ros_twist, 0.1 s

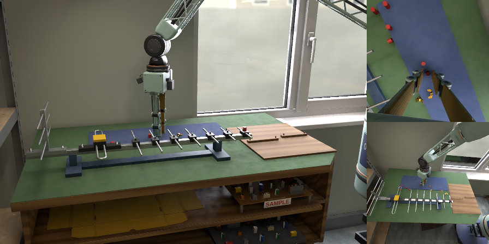R 803 -425 840, 0 0 -100, -50 -86 0, 32. Base. Camera 1046 933 1293, -23 -93 -29, -97 24 0

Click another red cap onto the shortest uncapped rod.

twist: {linear: {x: -0.004, y: 0.007, z: -0.005}, angular: {x: 0.00, y: 0.00, z: 0.00}}
gripper: {position: 0.032}
cmd_vel: {linear: {x: 0.000, y: 0.000}, angular: {z: 0.00}}
